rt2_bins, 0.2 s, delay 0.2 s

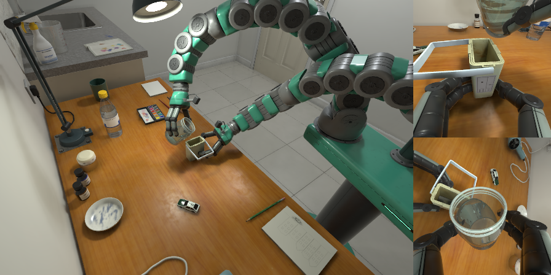R 678 -374 883, 23 59 -77, 69 46 56, 60, tips 0 -42 145, 12 34 146, -12 36 147. L 599 -358 780, 89 3 -45, 4 -100 0, 33, tips 0 27 145, 12 -24 146, -12 -22 146. Camera 825 223 1415, -29 -68 -67, -93 36 4

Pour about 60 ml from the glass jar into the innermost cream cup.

0 128 128 128 128 128 128 163 128 128 128 128 128 128 128 128 128 128 128 128 128 128 128 219 128 128 128 128 128 128 128 128 128
